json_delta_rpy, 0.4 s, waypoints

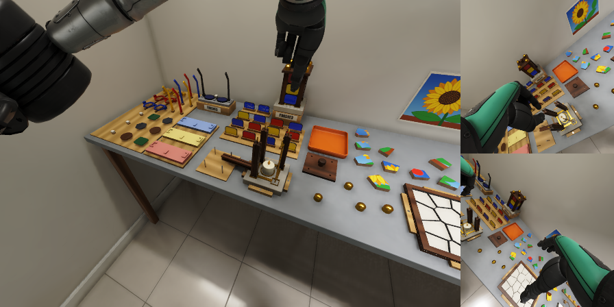R 408 -363 418, 1 0 -100, 100 -1 1, 96, tips 15 -12 123, 21 106 124, 4 106 125, -13 107 122, -28 104 102. L 523 -56 323, -2 4 -100, -96 29 3, 1, tips 15 -36 124, 16 -58 125, 7 -44 74, -10 -40 66, -21 -39 59. Base. Head 9 33. Camera 161 14 462, 72 13 -68, 15 -99 -2

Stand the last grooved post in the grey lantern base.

{"right": {"position": {"x": -0.2, "y": -0.5, "z": 0.0}}, "left": {"position": {"x": 39.8, "y": 72.8, "z": -115.9}, "rotation": {"roll": -1.1, "pitch": -0.6, "yaw": -5.3}, "grip": 0.21, "thumb": {"thumb_x": 0.1, "thumb_y": 13.5, "thumb_z": -0.2}, "index": {"index_x": -0.7, "index_y": -12.9, "index_z": -0.2}, "middle": {"middle_x": -0.8, "middle_y": 0.6, "middle_z": -0.4}, "ring": {"ring_x": -0.1, "ring_y": 0.0, "ring_z": 0.2}, "little": {"little_x": -0.2, "little_y": -0.4, "little_z": 0.5}}, "base": {"forward": 0.1, "left": -0.1, "turn_left": 0.0}}
